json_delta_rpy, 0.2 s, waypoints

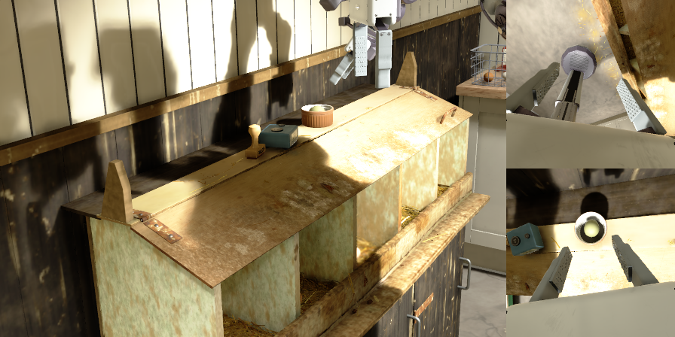R 299 -739 495, 47 -33 -82, -58 -82 1, 70. L 438 -74 632, 0 0 -100, 0 -100 0, 104. Camera 823 1034 854, -15 -94 -31, -98 17 -4

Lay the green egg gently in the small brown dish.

{"right": {"position": {"x": -4.0, "y": 1.9, "z": 4.0}, "rotation": {"roll": -0.2, "pitch": -0.8, "yaw": 0.3}}, "left": {"position": {"x": 0.7, "y": -0.6, "z": -0.4}, "rotation": {"roll": 0.0, "pitch": -0.1, "yaw": 0.0}}}
